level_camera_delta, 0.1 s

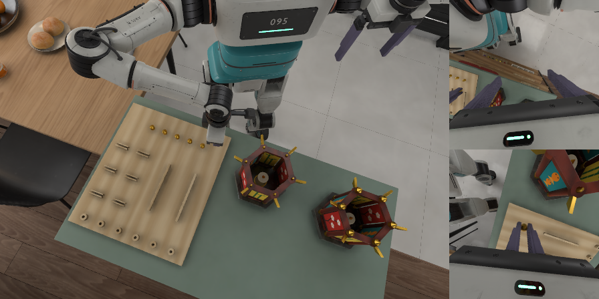R 17 816 320, 1 100 0, -14 0 -99, 17. L 422 589 505, 0 100 0, 99 0 16, 128. Base. Camera 1772, 5 94 33, 100 -5 0

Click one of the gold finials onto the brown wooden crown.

R517454489501500501483 L500500500
